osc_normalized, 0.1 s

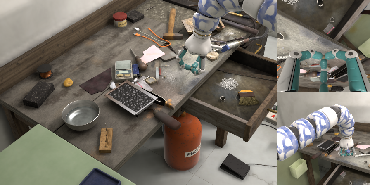R 929 -450 47, 15 11 -98, 0 99 11, 8, tips 0 -13 130, 11 6 130, -10 6 129. Camera 412 464 837, 49 -58 -65, -79 -61 -5

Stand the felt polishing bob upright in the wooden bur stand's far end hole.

[-0.001, -0.001, 0.004, 0.000, 0.000, 0.000, 1.00, 0.000, 0.000, 0.000, 0.000, 0.000, 0.000, 0.000, 0.000, 0.000]
